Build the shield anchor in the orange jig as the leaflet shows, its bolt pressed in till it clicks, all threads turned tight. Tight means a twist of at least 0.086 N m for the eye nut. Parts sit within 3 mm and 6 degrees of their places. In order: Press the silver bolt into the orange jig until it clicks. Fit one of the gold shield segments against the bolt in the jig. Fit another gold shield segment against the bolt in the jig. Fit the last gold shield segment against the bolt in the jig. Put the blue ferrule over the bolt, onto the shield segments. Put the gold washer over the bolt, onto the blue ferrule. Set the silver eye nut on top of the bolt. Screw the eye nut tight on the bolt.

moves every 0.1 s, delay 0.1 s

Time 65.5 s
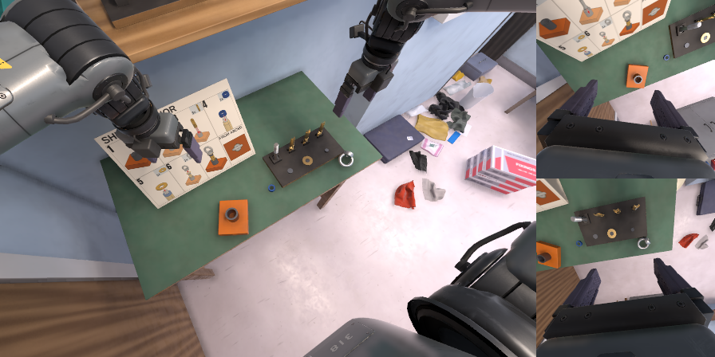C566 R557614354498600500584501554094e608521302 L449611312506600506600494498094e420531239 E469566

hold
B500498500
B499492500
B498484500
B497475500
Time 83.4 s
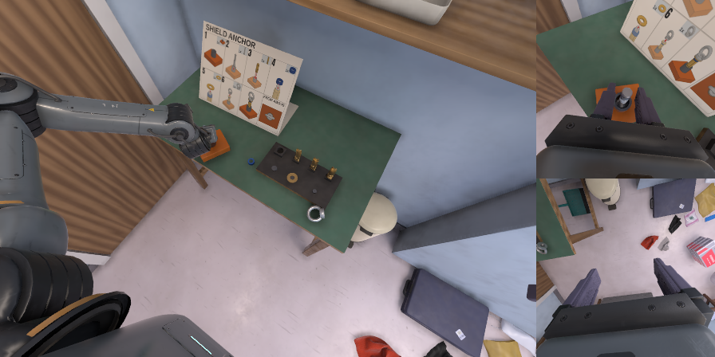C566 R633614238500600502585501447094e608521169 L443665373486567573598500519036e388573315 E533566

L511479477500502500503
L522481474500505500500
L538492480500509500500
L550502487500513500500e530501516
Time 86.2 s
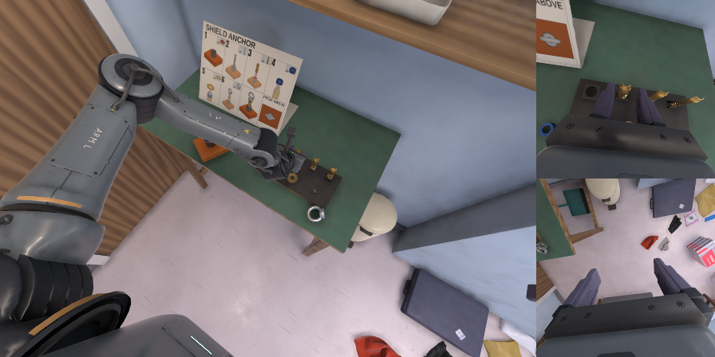C566 R633614238500600502585501447094e608521169 L528671353539568562585500447039e439577328 E533566

L506510509
L504505505
hold
hold
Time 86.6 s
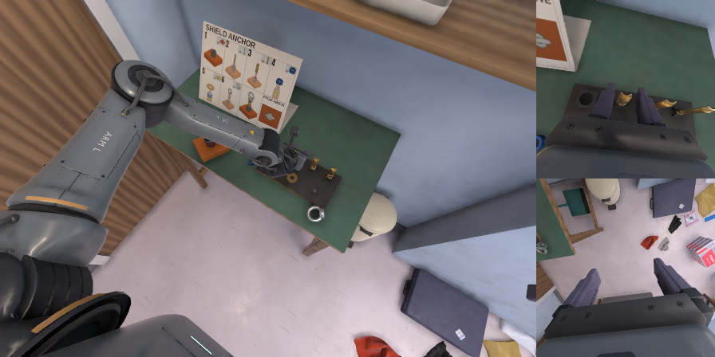C566 R633614238500600502585501447094e608521169 L530675357539568562585500447039e442579327 E533566

L500500500500500500489
hold
L500501500
hold
hold
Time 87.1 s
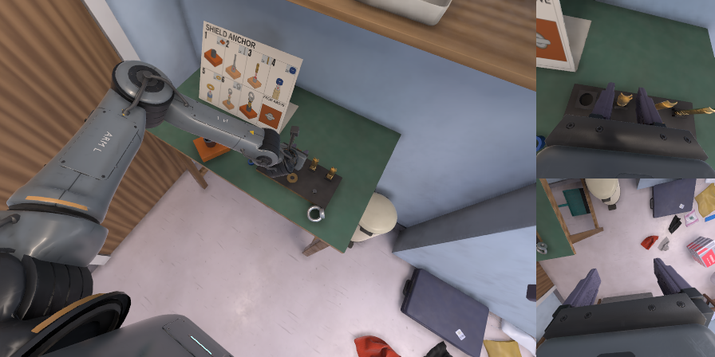C566 R633614238500600502585501447094e608521169 L530675357539568562585500447035e442579327 E533566

hold
L500500500500500500489
hold
hold
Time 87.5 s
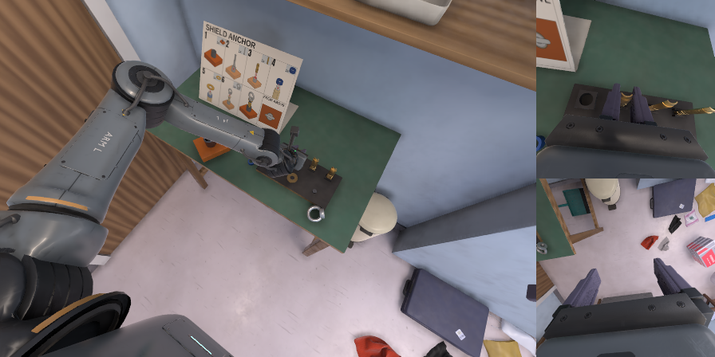C566 R633614238500600502585501447094e608521169 L530675357539568562585500447021e442579327 E533566

hold
L500500500500500500495
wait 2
L500490500
L500479500
L498470500e491482503
L493467497500502500500
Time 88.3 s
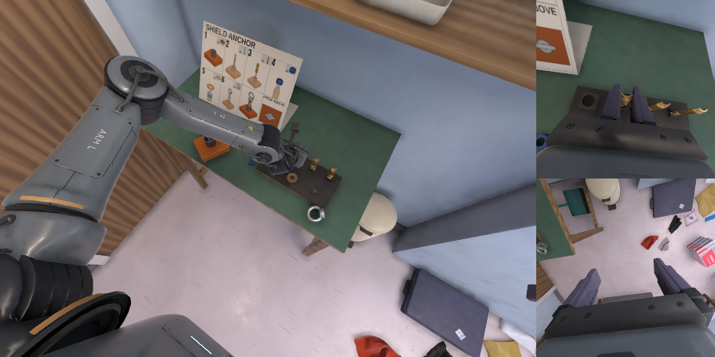C566 R633614238500600502585501447094e608521169 L530671357539568562585500447021e440577328 E533566

L478475492500507500500
L461488486500511500500e444489498
L453495482500513500500e428503492
L453497482499514500500e423511483
